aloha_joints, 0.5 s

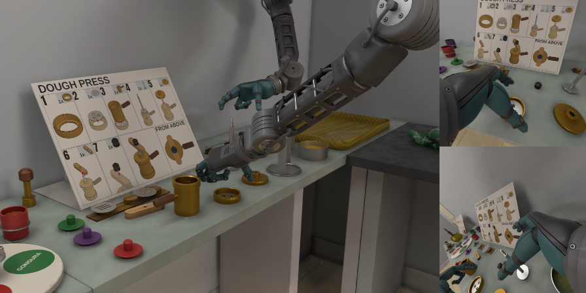R joints -54 46 -48 109 66 59 21, 89 -151 940, 56 70 -44, 78 -63 0, 96, tips 15 -12 123, 23 106 124, 6 106 125, -10 40 66. L joints -10 52 -58 101 74 -5 -7, 209 114 821, -25 -53 -81, -91 42 0, 96, tips 15 11 123, 23 -100 126, 6 -104 125, -10 -40 66. Torso joints 556. Base. Camera 530 1165 1215, -27 -92 -28, -96 28 1
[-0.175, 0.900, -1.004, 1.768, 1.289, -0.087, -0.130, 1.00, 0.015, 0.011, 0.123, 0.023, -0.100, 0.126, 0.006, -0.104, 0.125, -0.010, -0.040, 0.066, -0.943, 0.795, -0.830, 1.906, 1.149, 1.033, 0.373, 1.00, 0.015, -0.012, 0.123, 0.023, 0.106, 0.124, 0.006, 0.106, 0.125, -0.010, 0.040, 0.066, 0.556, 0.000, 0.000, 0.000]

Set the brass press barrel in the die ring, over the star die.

[-0.326, 0.931, -0.685, 1.950, 1.039, -0.318, 0.108, 0.78, 0.015, -0.002, 0.124, 0.023, -0.092, 0.126, 0.006, -0.090, 0.125, -0.010, -0.040, 0.066, -0.944, 0.796, -0.830, 1.907, 1.150, 1.034, 0.373, 1.00, 0.015, -0.012, 0.123, 0.023, 0.106, 0.124, 0.006, 0.106, 0.125, -0.010, 0.040, 0.066, 0.556, 0.000, 0.000, 0.000]
